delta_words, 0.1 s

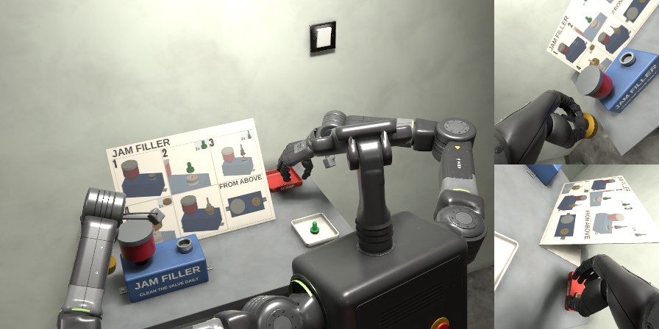R 84 871 1322, 2 94 34, -100 0 5, 32, tips 15 24 124, 21 70 125, 4 70 126, -12 71 122, -28 73 110. L -369 757 887, -29 96 -5, 20 0 -98, 17, tips 15 -31 124, 24 -64 125, 6 -64 125, -10 -43 56, -22 -42 51. Base. Camera 955, -4 53 85, 100 7 0

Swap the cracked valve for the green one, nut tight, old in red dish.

R right 12 near 58 tipnear 1 ccw 2 open 1t500500500i500500500m500500500r500500500l500500500 L right 0 close 15t501482494i498511496m500508497r500500500l501501501 B500500500
